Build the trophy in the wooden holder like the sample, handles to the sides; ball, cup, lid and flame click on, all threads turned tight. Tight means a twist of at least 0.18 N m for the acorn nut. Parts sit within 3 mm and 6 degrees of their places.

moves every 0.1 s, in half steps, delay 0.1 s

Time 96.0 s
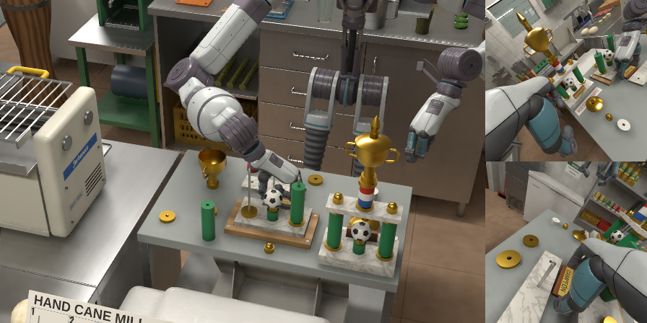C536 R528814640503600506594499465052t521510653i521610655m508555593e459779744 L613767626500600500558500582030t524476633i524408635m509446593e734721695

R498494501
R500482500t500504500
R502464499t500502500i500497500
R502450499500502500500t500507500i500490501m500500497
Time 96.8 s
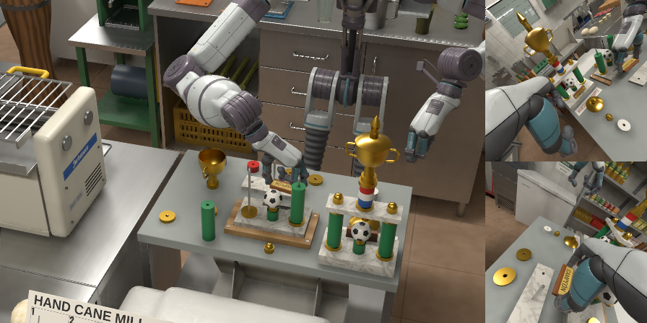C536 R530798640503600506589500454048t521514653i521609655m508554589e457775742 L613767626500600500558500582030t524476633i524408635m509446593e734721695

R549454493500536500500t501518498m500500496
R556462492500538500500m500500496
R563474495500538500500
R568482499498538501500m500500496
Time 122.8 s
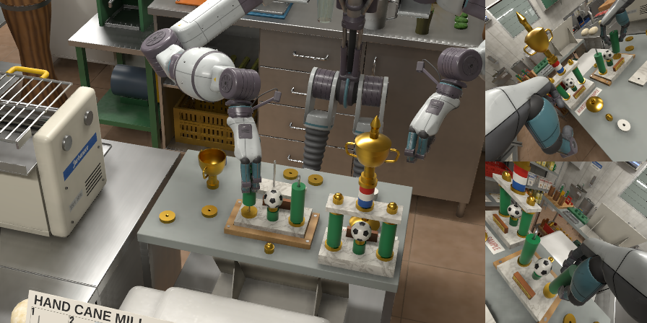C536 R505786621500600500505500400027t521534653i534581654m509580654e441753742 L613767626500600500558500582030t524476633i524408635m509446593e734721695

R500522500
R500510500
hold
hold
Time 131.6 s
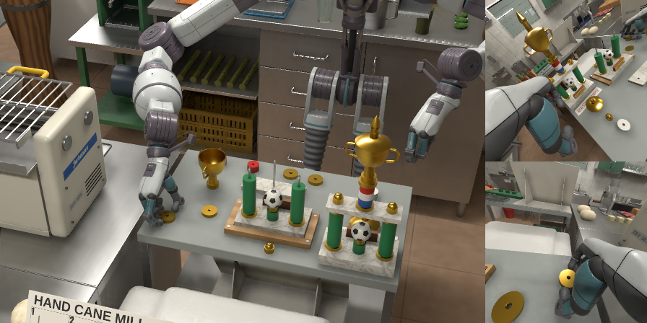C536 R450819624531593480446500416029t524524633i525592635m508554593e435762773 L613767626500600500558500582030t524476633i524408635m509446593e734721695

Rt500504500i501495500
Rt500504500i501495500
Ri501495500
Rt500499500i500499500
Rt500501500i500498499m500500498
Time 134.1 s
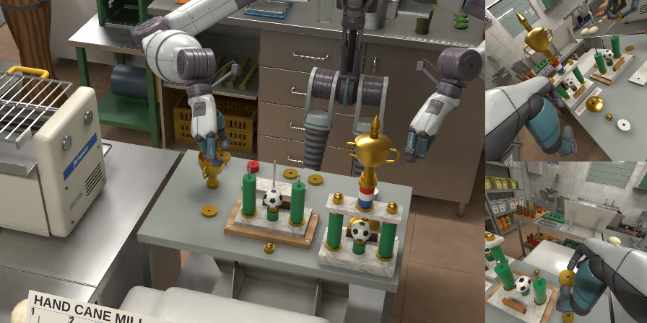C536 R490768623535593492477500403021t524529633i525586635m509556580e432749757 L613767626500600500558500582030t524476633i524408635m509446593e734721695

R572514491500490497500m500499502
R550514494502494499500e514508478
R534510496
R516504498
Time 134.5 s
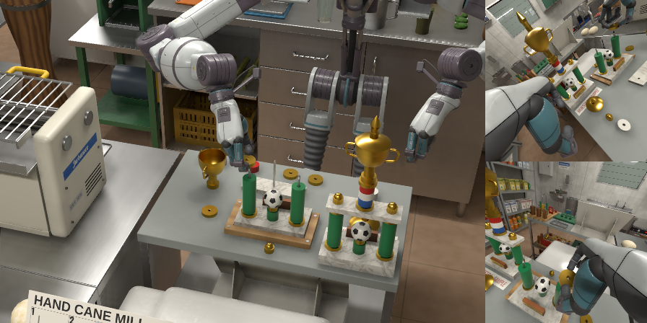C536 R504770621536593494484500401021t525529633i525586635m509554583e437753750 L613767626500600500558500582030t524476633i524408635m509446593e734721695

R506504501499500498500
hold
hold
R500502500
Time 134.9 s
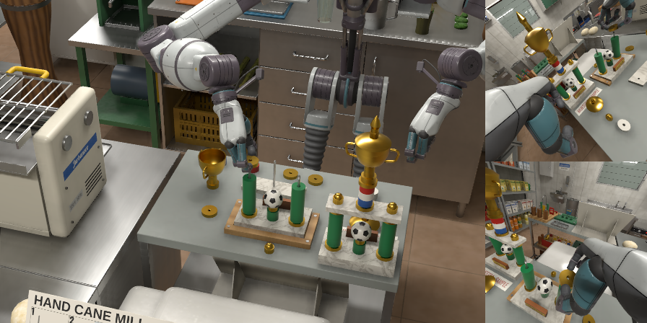C536 R506771621537593494484500401021t525529633i525586635m509554583e437753749 L613767626500600500558500582030t524476633i524408635m509446593e734721695

hold
hold
hold
R499506498
R498512497
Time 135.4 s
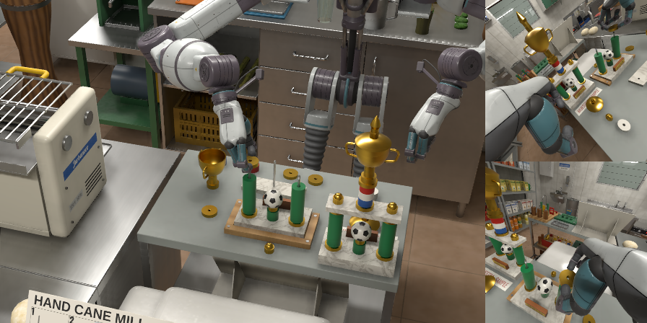C536 R506771621537593494484500401021t525529633i525586635m509554583e438754749 L613767626500600500558500582030t524476633i524408635m509446593e734721695

R498520497
R499524498
R500532500
R500536500
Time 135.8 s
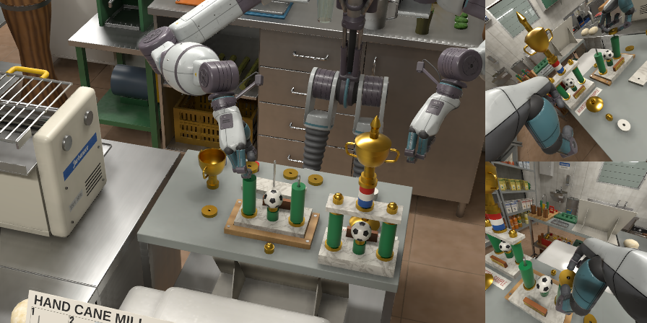C536 R505775621537593494484500401021t525529633i525586635m509554583e438755750 L613767626500600500558500582030t524476633i524408635m509446593e734721695

R500532500
R500522500
hold
hold
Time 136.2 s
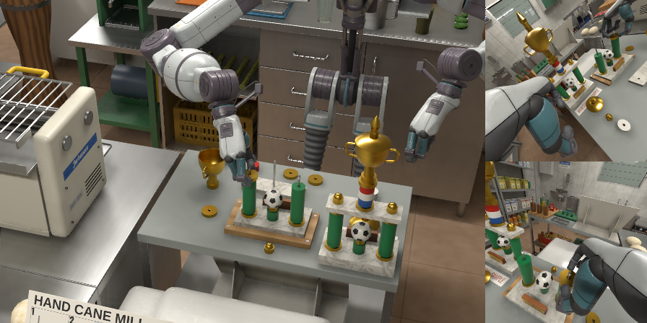C536 R505781621537593494484500401021t525529633i525586635m509554583e439758751 L613767626500600500558500582030t524476633i524408635m509446593e734721695

R500500500
hold
Ri500498500
Rt500501500i500499500
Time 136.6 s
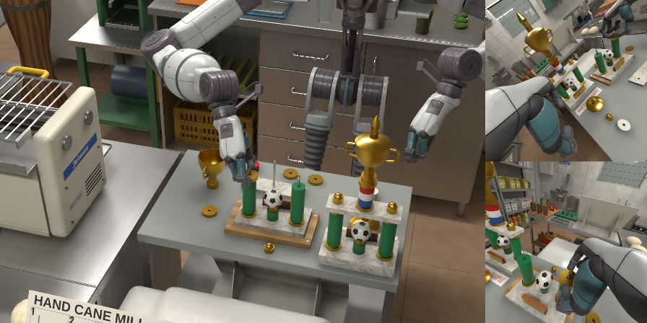C536 R506782621537593494484500401021t525529633i525586635m509554583e439758751 L613767626500600500558500582030t524476633i524408635m509446593e734721695

Rt500499500i500500499
Ri500501500
Rt500499500i500501500
Rt500498500i500501500
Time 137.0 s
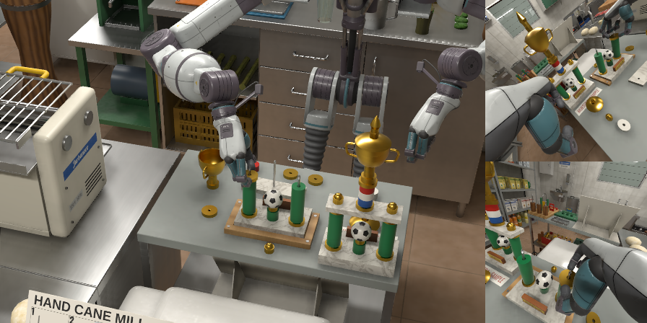C536 R506782621537593494484500401023t525528633i525588635m509554583e439758751 L613767626500600500558500582030t524476633i524408635m509446593e734721695

Rt500496500i500503500
Rt499494502i499505501m500500503
Rt499497501m500500506
Rt500499500m500500507
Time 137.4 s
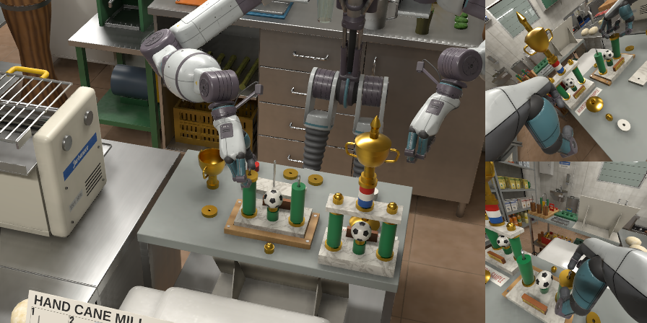C536 R505782621537593494484500401030t524523634i524592636m509554585e439758751 L613767626500600500558500582030t524476633i524408635m509446593e734721695

Ri500501500m500500506
R500498500
R500496500m500500502
R500484500
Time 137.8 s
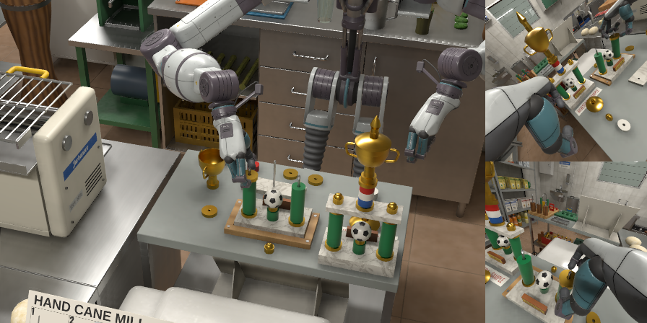C536 R506781621537593494484500401030t524523634i524593636m509554592e439758751 L613767626500600500558500582030t524476633i524408635m509446593e734721695

R498470501501502502500
R492460503501506504500
R485466506501510504500
R469486508501512504500
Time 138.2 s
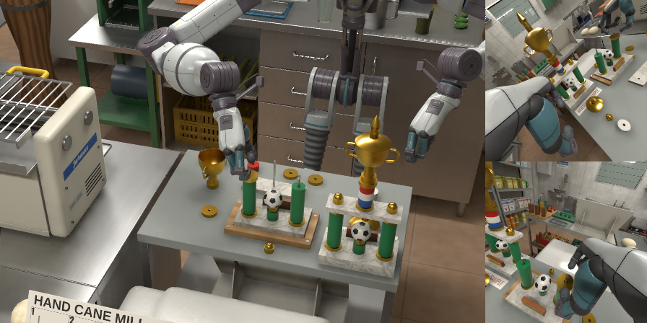C536 R504775621535593493481500402030t524523634i524593636m509554592e438756750 L613767626500600500558500582030t524476633i524408635m509446593e734721695

R454510511502514506500
R439536511503518508500
R432554511503522508500e487500534
R435570512504524509500
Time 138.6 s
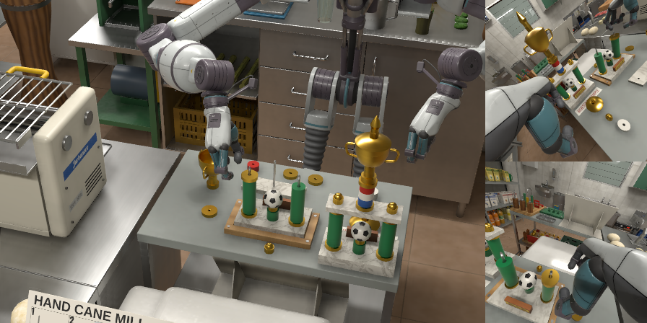C536 R493779623530595490469500405030t524523634i524593636m509554592e436754754 L613767626500600500558500582030t524476633i524408635m509446593e734721695

R440576513503526510500
R450580516503526510500
R459582519504524509500
R474574518504518509500
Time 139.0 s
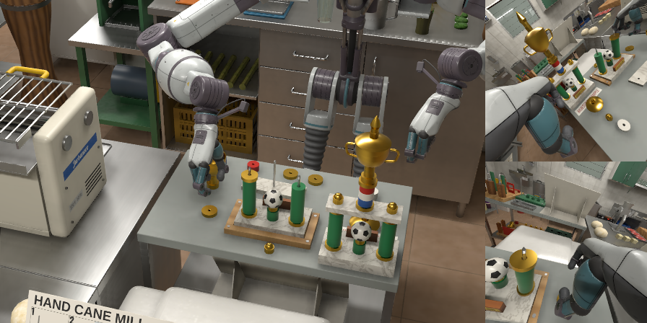C536 R481795626521597488452500412030t524523634i524593636m509554592e435757761 L613767626500600500558500582030t524476633i524408635m509446593e734721695

R486564518502512506500
R496546515502506503500e502510513
R501530512501502502500e499502508
R501512504
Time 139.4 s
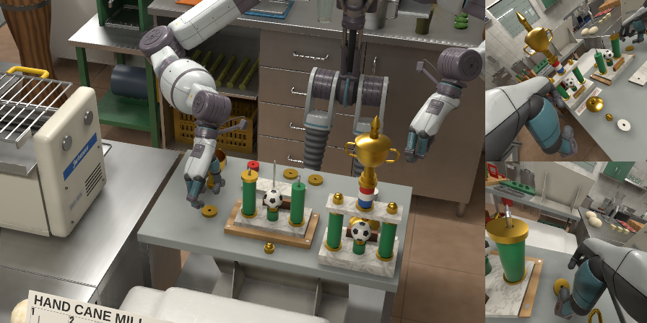C536 R478808630517598489445500416030t524523634i524593636m509554592e436762765 L613767626500600500558500582030t524476633i524408635m509446593e734721695

hold
hold
R500500500
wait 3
R500516500
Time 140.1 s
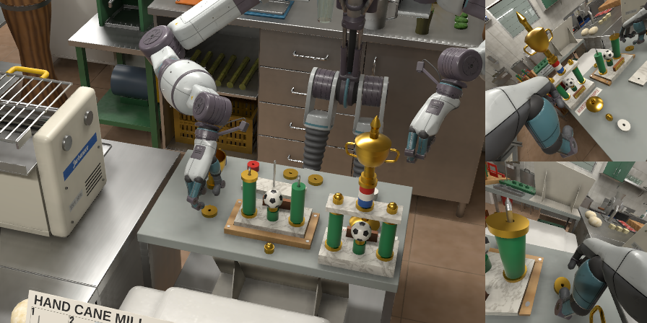C536 R478809630517598488445500416030t524523634i524593636m509554592e436762766 L613767626500600500558500582030t524476633i524408635m509446593e734721695

R503532500
R503544500
R500544500
R500536500
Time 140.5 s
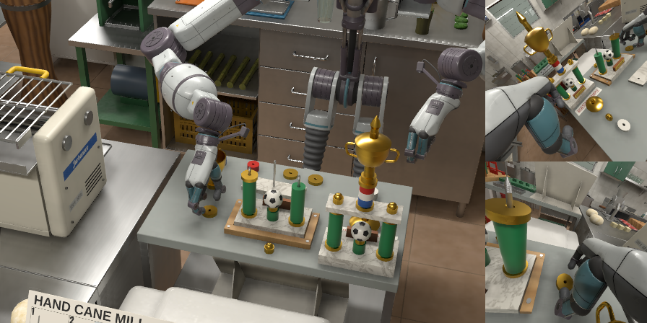C536 R478814630517598489445500416030t524523634i524593636m509554592e437764766 L613767626500600500558500582030t524476633i524408635m509446593e734721695

R500524500
R500510500
hold
Rt499500501
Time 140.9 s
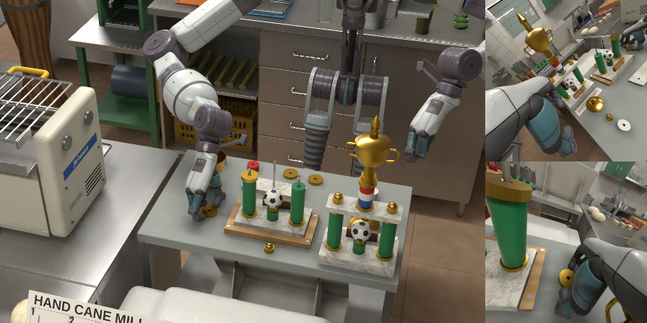C536 R478819630517598488445499416030t524523633i524593636m509554592e438766767 L613767626500600500558500582030t524476633i524408635m509446593e734721695

hold
Rt499502500i500498500
Rt500505500i501495500
Rt500504500
Rt500505500i501496500
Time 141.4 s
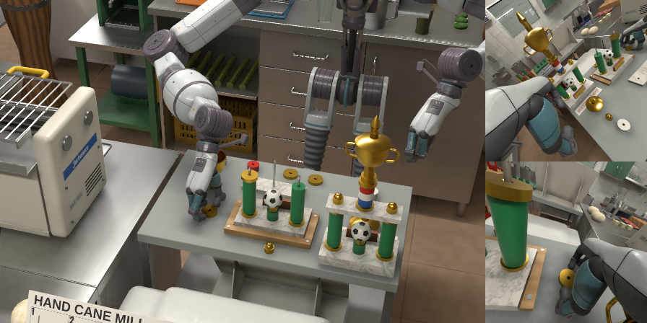C536 R478819630517598488445499416027t524525633i525591635m509554592e438766767 L613767626500600500558500582030t524476633i524408635m509446593e734721695

Ri500495500
Ri500495500
Rt500499500i500499500
Rt500501499i500498499m500500498
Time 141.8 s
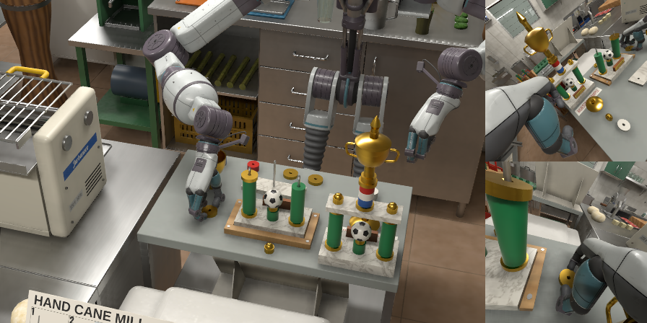C536 R478819630517598488445500416022t524528633i525586635m509554592e438766767 L613767626500600500558500582030t524476633i524408635m509446593e734721695

Rt500503499i500496498m500499496
Rt500504499
R498502501t500505500i501494499m500500496
R498492501m500500496
R499478498m500500496
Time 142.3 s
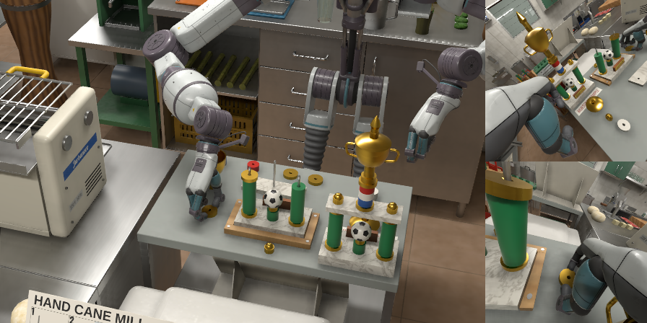C536 R478819630517598489445500416020t524529633i525586635m509554587e438766767 L613767626500600500558500582030t524476633i524408635m509446593e734721695

R504456492500498500500t500504499i500496499m500500496
R510438486500494500500t500502499i500497499m500500496
R518420477500490500500i500498499m500501498e492470469
R522408469500488500500e494466457
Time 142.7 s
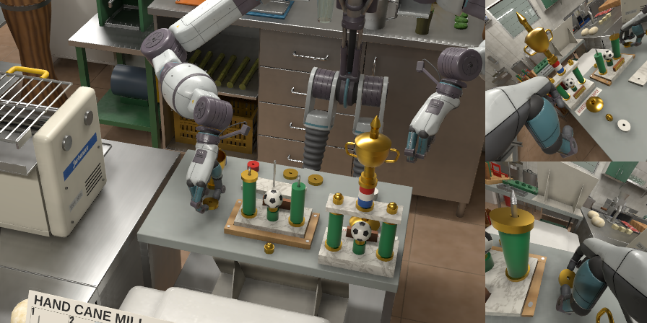C536 R479809628517598489448499415020t524529634i525586635m509554582e438764765 L613767626500600500558500582030t524476633i524408635m509446593e734721695

R528402463500486500500m500501501e499468450
R533404464502484499500e503470446
R538402463502484499500e507470441
R542402463500484500500m500500501e510470439
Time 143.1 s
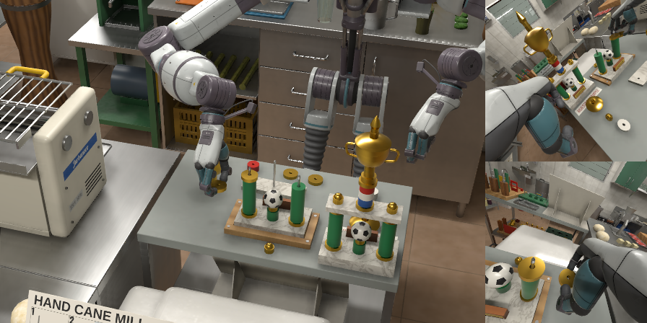C536 R486788621518598491457500410021t524530633i525586635m509555583e437757755 L613767626500600500558500582030t524476633i524408635m509446593e734721695

R549410465500484500500
R556412468500486500500
R567420470500486500500
R580434475500484500500
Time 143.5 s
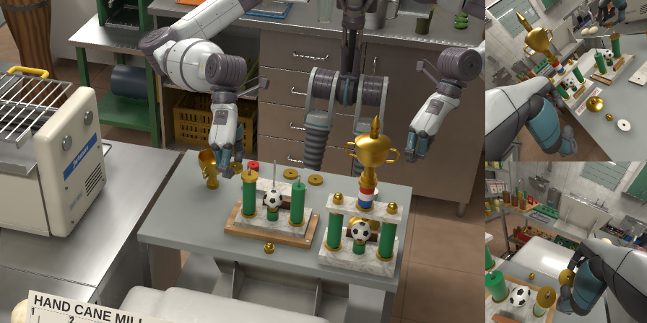C536 R497768614519598493468499405021t524530633i525586635m509555583e440751741 L613767626500600500558500582030t524476633i524408635m509446593e734721695

R595458482500484500500
R602480489502486499500e537496445
R605508496502486499500e536508457
R600526503500486500500e537518469
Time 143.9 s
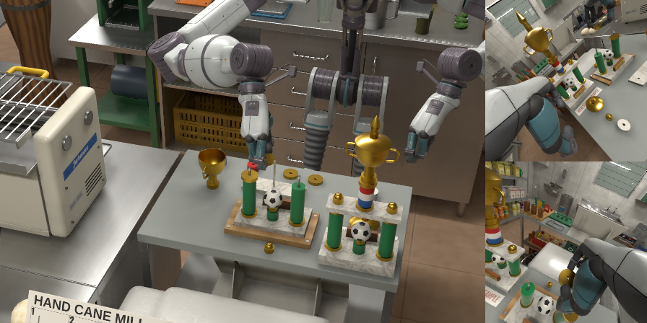C536 R518761610520598496479500402021t524530633i525586635m509555583e448749728 L613767626500600500558500582030t524476633i524408635m509446593e734721695

R585540509e532528480
R565540508499496498500
R542536507
R523524505
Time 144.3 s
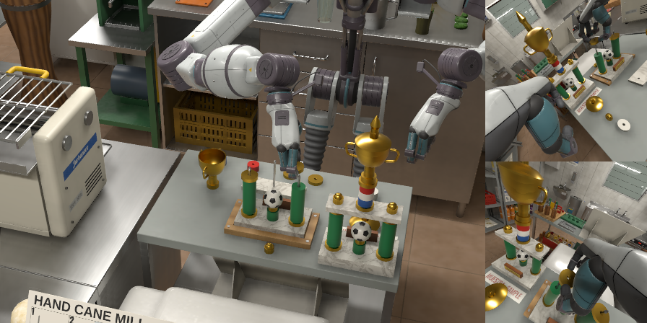C536 R535769612520598497484500401021t524530633i525586635m509555583e455754722 L613767626500600500558500582030t524476633i524408635m509446593e734721695

R511512502
hold
hold
hold
hold
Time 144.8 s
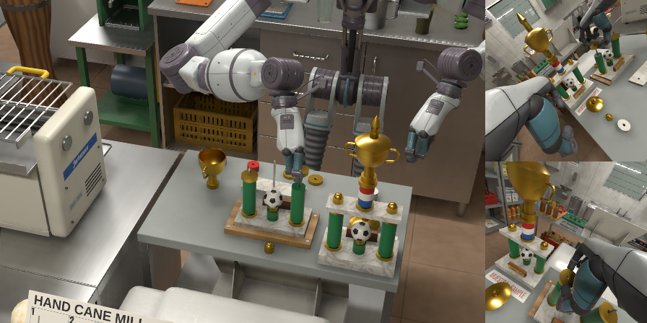C536 R537771612521598497484500401021t524530633i525586635m509555583e456756722 L613767626500600500558500582030t524476633i524408635m509446593e734721695

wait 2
R498506501
R497514500
R499520498
R499524498
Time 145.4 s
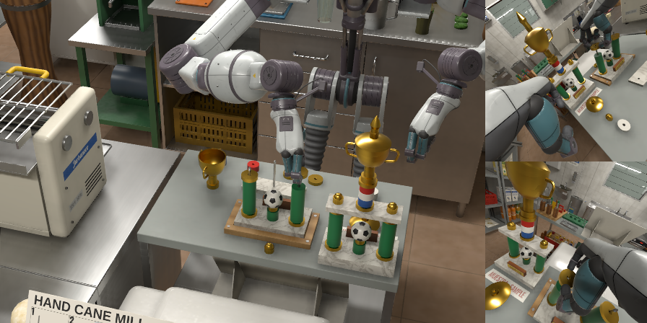C536 R536773612521598497484500401021t524530633i525586635m509555583e456756723 L613767626500600500558500582030t524476633i524408635m509446593e734721695

R500532500
R500536500
R500530500
R500520500
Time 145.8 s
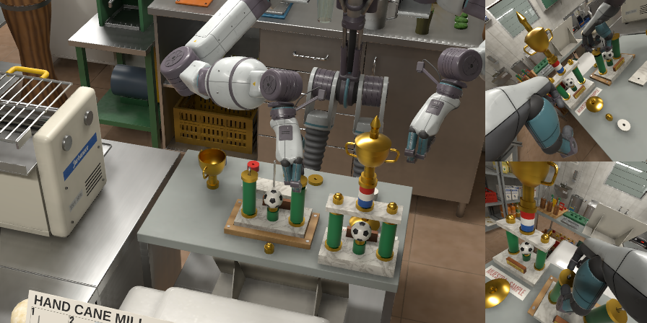C536 R536779612521598497484500401021t524530633i525586635m509555583e457759725 L613767626500600500558500582030t524476633i524408635m509446593e734721695

R500510500
hold
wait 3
Rt500501500i500498500
Rt501500500i500499500
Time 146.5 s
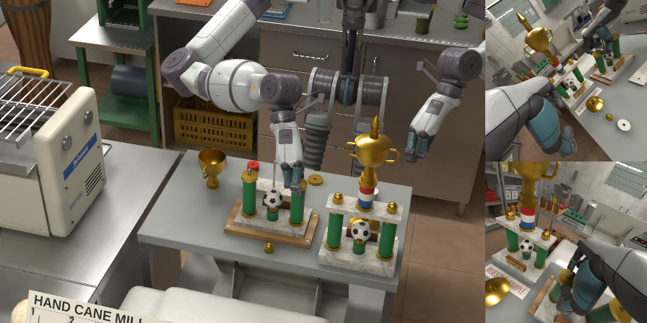C536 R536781612521598497484500401021t524530633i525586635m509555583e457761725 L613767626500600500558500582030t524476633i524408635m509446593e734721695

Rt500499500i500501500
hold
Rt500499500i500501500
Rt500498500i500501500
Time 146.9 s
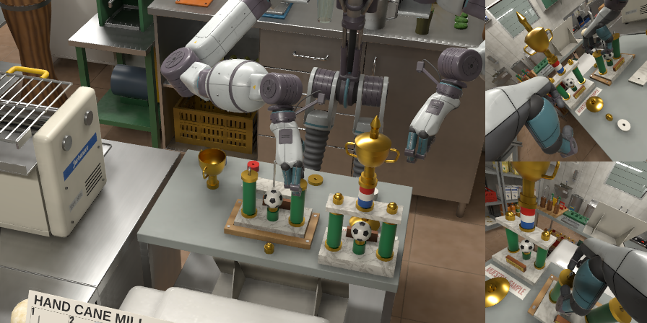C536 R536781612521598497484500401023t524528633i525588636m509555583e457761725 L613767626500600500558500582030t524476633i524408635m509446593e734721695

Rt500495500i500505499
hold
Rt500498500i500503500m500500504
Rm500499507
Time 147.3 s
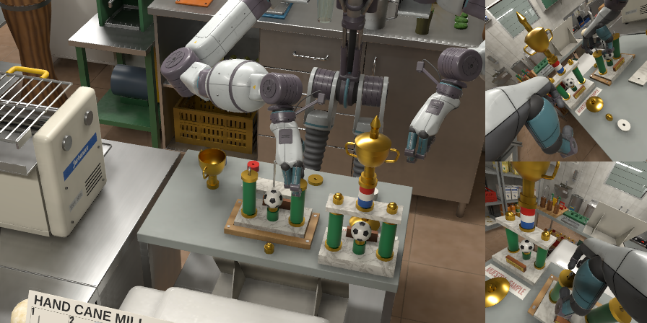C536 R536781612521598497484500401030t524524634i525592635m509555584e457761725 L613767626500600500558500582030t524476633i524408635m509446593e734721695

Rm500500507
Rm500500505
R500488500
R500472500
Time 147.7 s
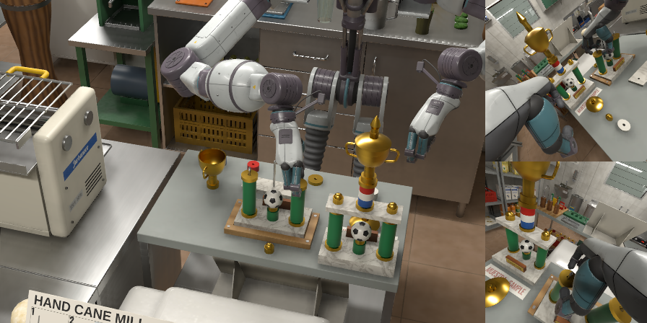C536 R536781612521598497484500401029t524524634i525593635m509554592e457761725 L613767626500600500558500582030t524476633i524408635m509446593e734721695

R500458500e496476488
R501458502e495474486
R500466500
R500486500
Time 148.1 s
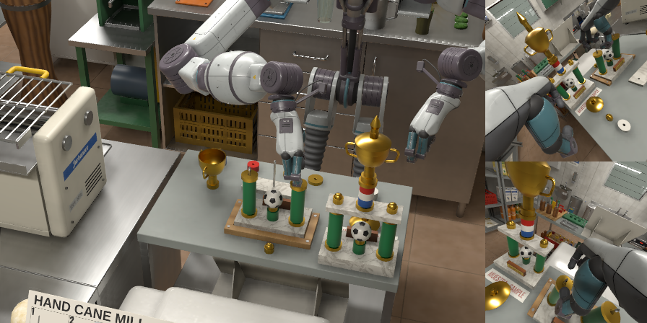C536 R536773612520598496484500401029t524524634i525593635m509554592e456757723 L613767626500600500558500582030t524476633i524408635m509446593e734721695

R500496500
Rm500500501
hold
Rt500500501i499501502
Rt500494509i500509511m499501513
Rt501481518i502523518m498518541
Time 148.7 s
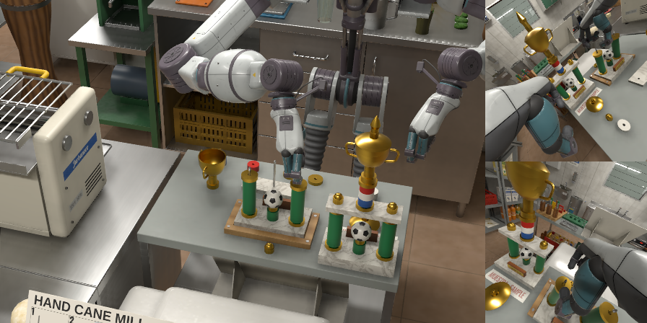C536 R536772612521598497484500401029t524524634i525593636m509554593e456756723 L613767626500600500558500582030t524476633i524408635m509446593e734721695

Rt500470517i505530515m499545556
Rt500470508i508524506m501569543
Rt497483501i507511500m502551518
Rt497492498i504503499m502532502
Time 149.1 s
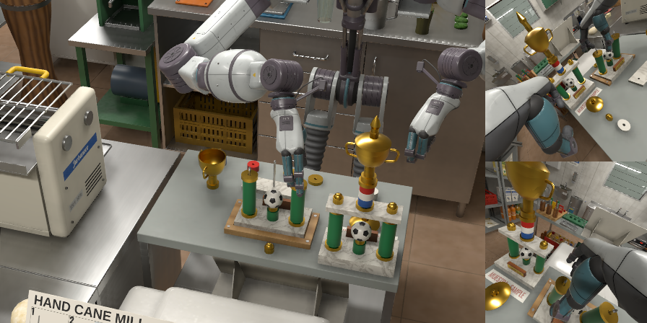C536 R536772612521598497484500401085t525499653i528623655m507584646e456756723 L613767626500600500558500582030t524476633i524408635m509446593e734721695

Rm501513499
hold
Rm500502500
hold
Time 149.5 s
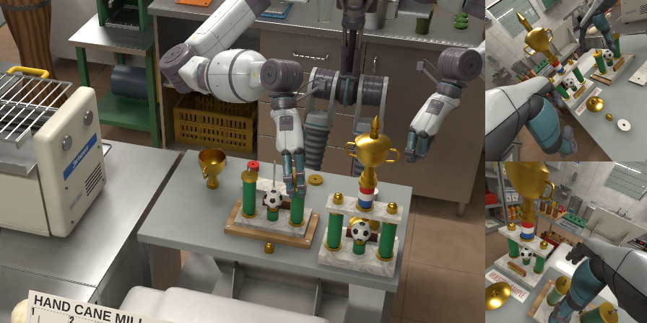C536 R536772612521598497484500401119t522486652i533629654m509630654e456756723 L613767626500600500558500582030t524476633i524408635m509446593e734721695

hold
R497486502500502503500t500508502i500495501m500498500
R493470507501504504500t500511502i500492501m500494500
R484460519502506506500t500513501i501490501m500491500
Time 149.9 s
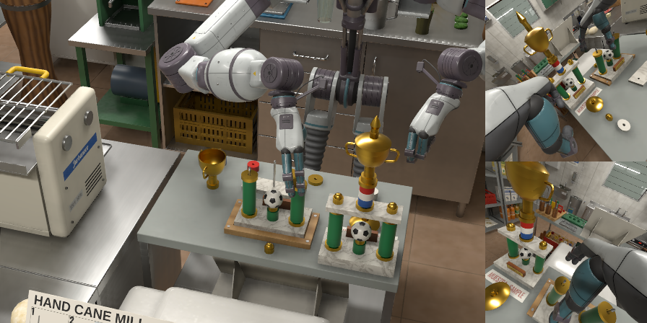C536 R536770612519598496483500401117t521490653i533626654m509629654e456755722 L613767626500600500558500582030t524476633i524408635m509446593e734721695

R474466533503506508500t500512500i501490500m500490500
R467484553501506509500t500511500i500490500m500490500
R463504568501508509500t500510500i500490500m500489500
R465526576503508510500i500490500m500489500
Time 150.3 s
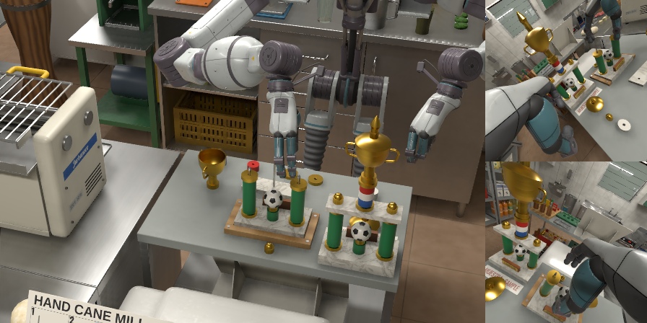C536 R530765621514599496479499402088t522506653i534612655m509616654e452752725 L613767626500600500558500582030t524476633i524408635m509446593e734721695

R472540578504508512500t500505500i500496500m500489500
R479552578505510511500i500496500m500495500e471510550
R487558575505510511500t500499500i500499500m500501500e476510546
R492562572505508511500t500503500i500497500m500499500
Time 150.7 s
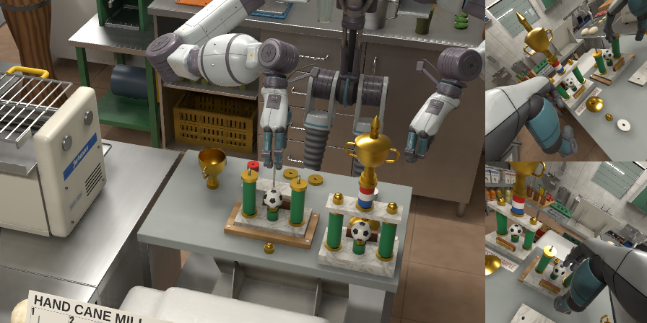C536 R524774638506600497472499404073t522512653i534605655m509605654e445754736 L613767626500600500558500582030t524476633i524408635m509446593e734721695

R496562567505508511500t499500500i500499500
R499556557t500501500m500499500
R502546548t500505500i500497500m500497500
R501534533t500501500i500499500m500499500
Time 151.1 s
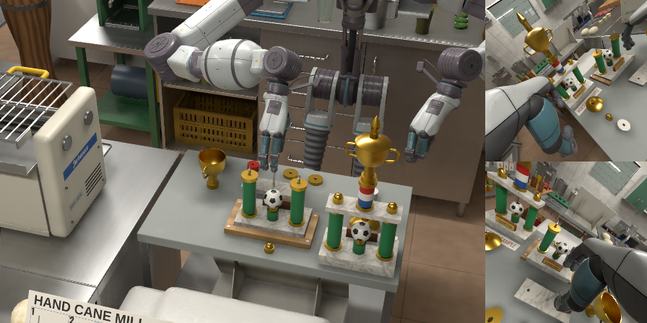C536 R523786652500600499468499405071t521512653i534603655m509605654e442758745 L613767626500600500558500582030t524476633i524408635m509446593e734721695

R503524522t500499500m500499500
R503512510t500498500i500501500
Ri500501500
hold
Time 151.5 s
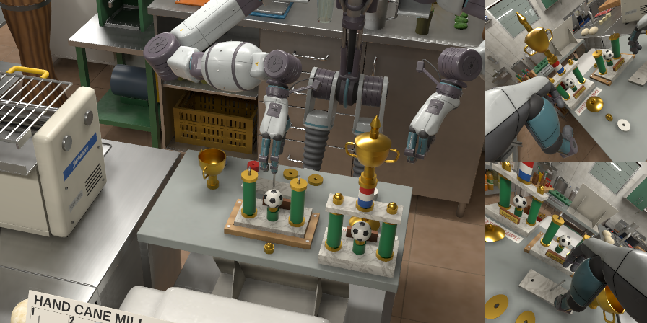C536 R523790656500600500468500405070t521513653i534602655m509603654e441761750 L613767626500600500558500582030t524476633i524408635m509446593e734721695

hold
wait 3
R500514500
R500530500
R500548500e502512513
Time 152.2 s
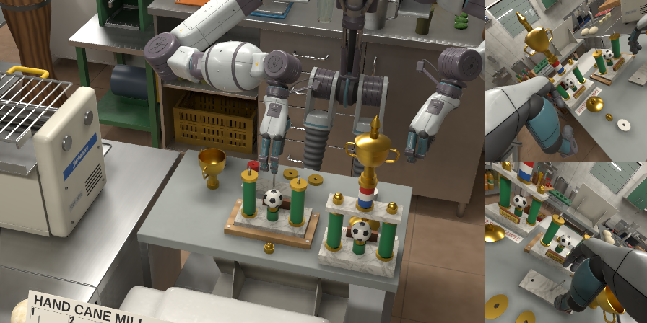C536 R523791656500600500468500405070t521513653i534603655m509603654e441761750 L613767626500600500558500582030t524476633i524408635m509446593e734721695

R500560497e503516515
R499568498e506520518
R500568500e507522520
R500554500
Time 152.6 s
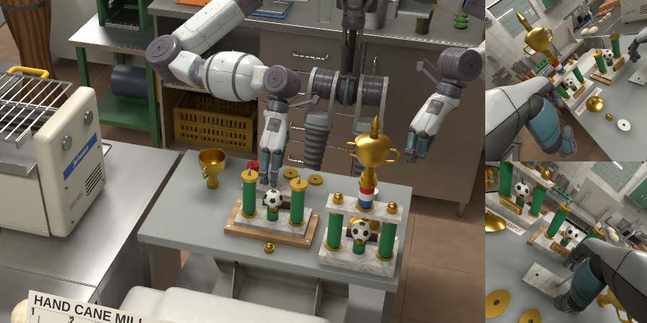C536 R523804656500600500468500405070t521513653i534603655m509603654e442765753 L613767626500600500558500582030t524476633i524408635m509446593e734721695

R501542502
R500530500
R500520500
R500508500
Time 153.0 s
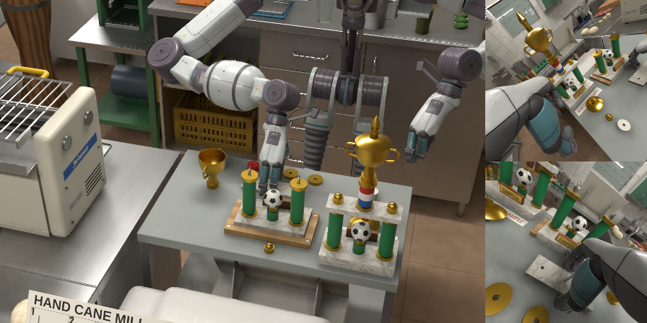C536 R523813656500600500468500405070t521513653i534603655m509603654e443768756 L613767626500600500558500582030t524476633i524408635m509446593e734721695

hold
hold
Rt500503500i500497500m500497500
Rt500505500i500495500m500495500
Rm500495500
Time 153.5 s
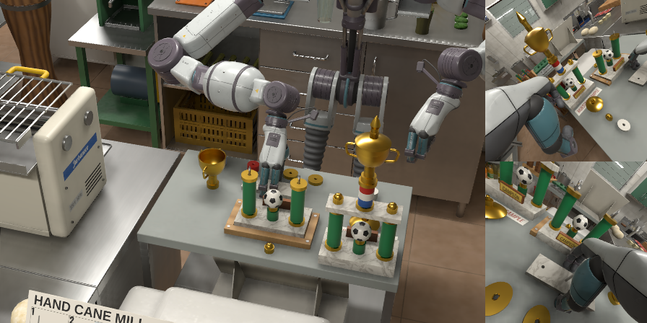C536 R523814656500600500468500405070t521513653i534603655m509603654e443768757 L613767626500600500558500582030t524476633i524408635m509446593e734721695

Ri500495500m500495500
Rt500505500i500495500m500495500
Ri500495500m500495500
Ri500495500m500495500
